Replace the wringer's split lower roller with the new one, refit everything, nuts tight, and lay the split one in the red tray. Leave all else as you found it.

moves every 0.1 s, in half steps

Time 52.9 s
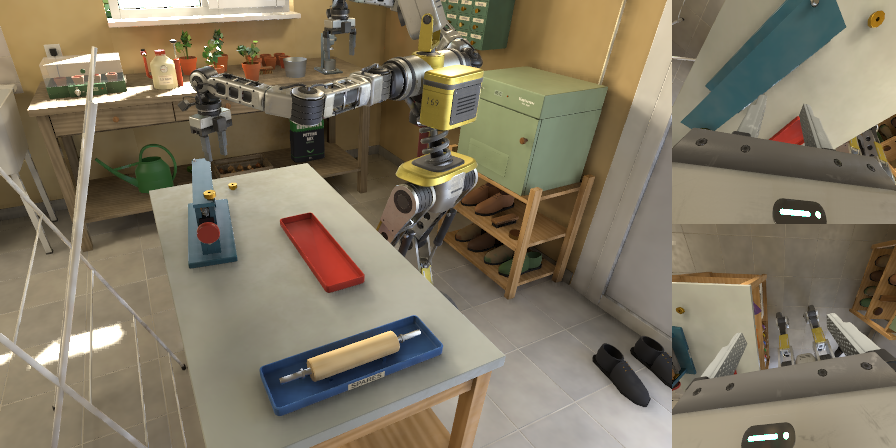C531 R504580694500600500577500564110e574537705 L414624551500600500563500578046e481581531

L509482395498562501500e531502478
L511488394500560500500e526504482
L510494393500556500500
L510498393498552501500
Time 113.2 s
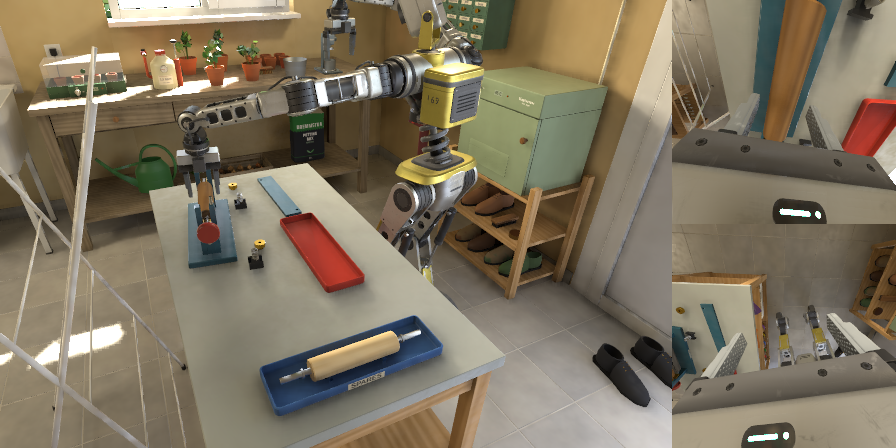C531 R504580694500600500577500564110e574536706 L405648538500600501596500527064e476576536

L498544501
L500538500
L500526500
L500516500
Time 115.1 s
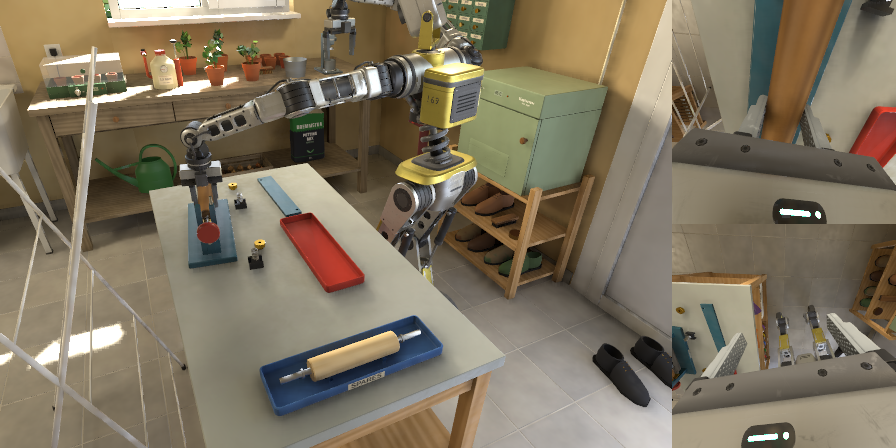C531 R504580693500600500577500564110e574536706 L405656538500600501596500526044e474578538

L500444500
L500420500
L502412499
L501412502
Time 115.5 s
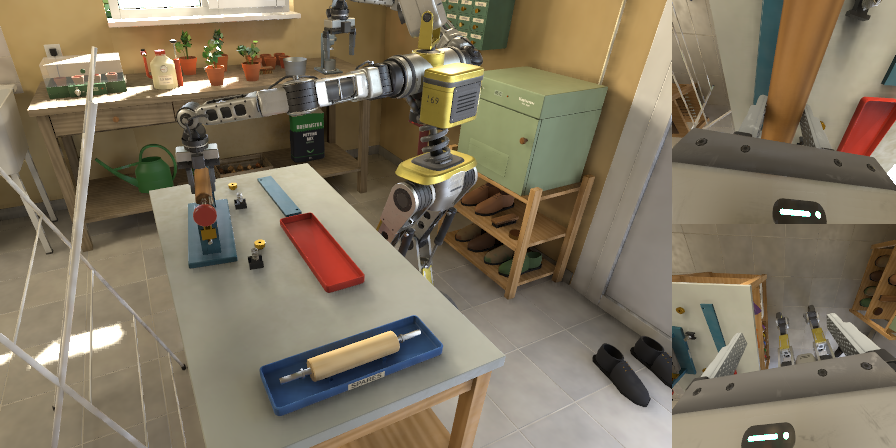C531 R504580694500600500577500564110e574536706 L405642538500600500596500526044e477576535

L502412503
L509416509
L523434523e516498484
L539456541498500501500
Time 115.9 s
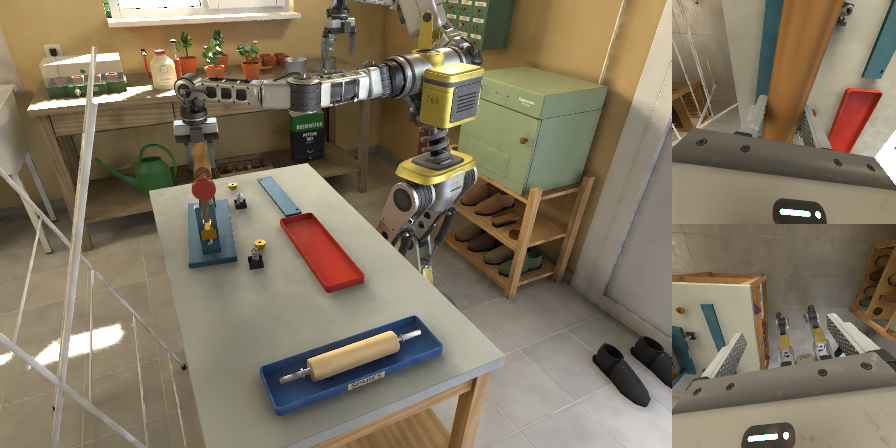C531 R504580694500600500577500564110e574536706 L408625540500600500596500527044e480574533

L553488558
L563516565499500498500
L563538565
L559552563
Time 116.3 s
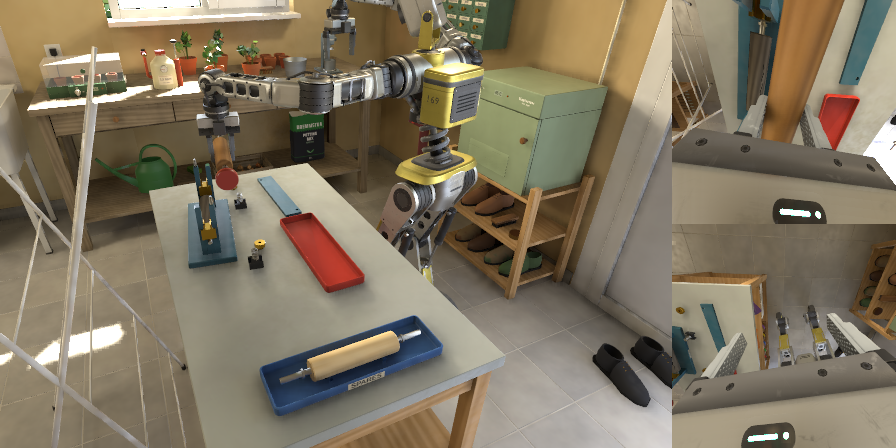C531 R504580694500600500577500564110e574536706 L420627553499600499596501527044e487572527

L556564558
L552570554
L546574548499500498500
L540578543e489510505
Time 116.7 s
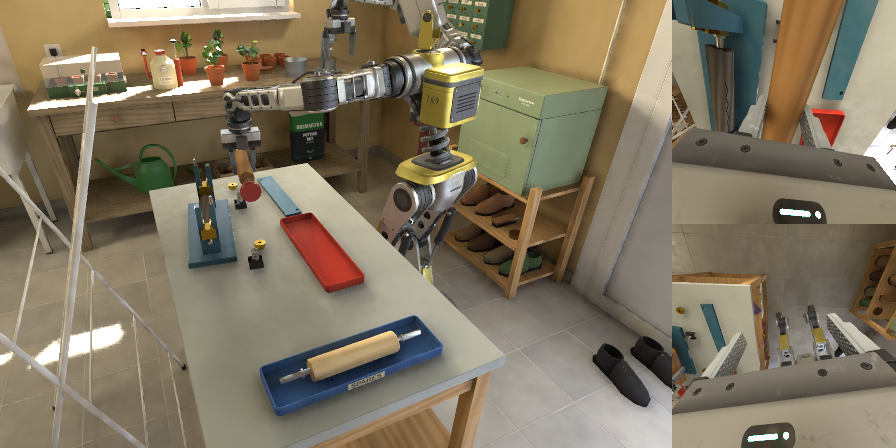C531 R504580693500600500577500564110e574536706 L431643565500600499596500527044e489572526

L535584536
L529586531
L523590523
L516586516497502500500
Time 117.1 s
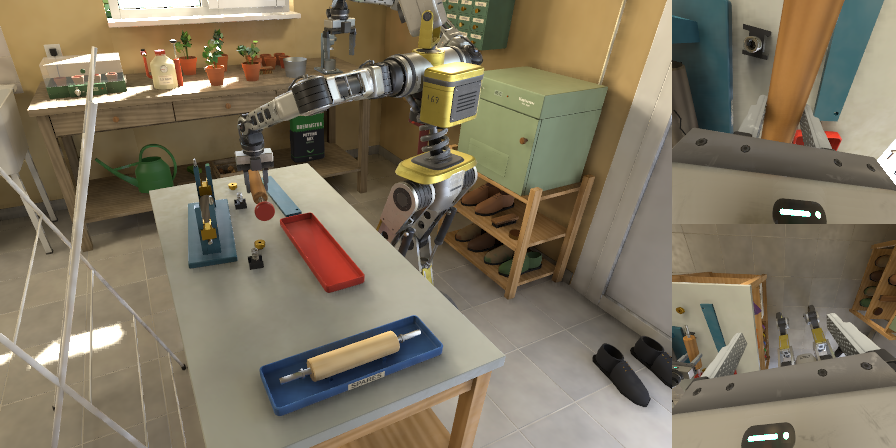C531 R504580694500600500577500564110e574536706 L438663572500600499596500527044e484574529

L510570507
L504550502
L500530500
L500516500
